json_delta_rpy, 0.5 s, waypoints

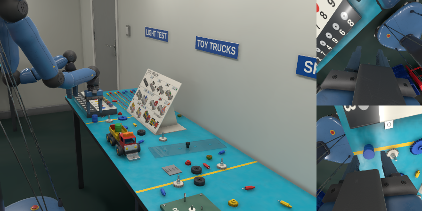R 460 117 67, 0 0 -100, 100 0 0, 57. L 361 216 144, 0 0 -100, -78 -62 0, 41. Base. Camera 24 -1604 668, 42 85 -31, 90 -44 1

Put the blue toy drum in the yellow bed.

{"right": {"position": {"x": 0.0, "y": 0.0, "z": -30.0}, "grip": 0.50}, "left": {"position": {"x": -0.4, "y": 0.5, "z": -0.5}, "rotation": {"roll": -0.1, "pitch": 0.0, "yaw": -0.7}}, "base": {"forward": -0.2, "left": 0.1, "turn_left": 0.0}}
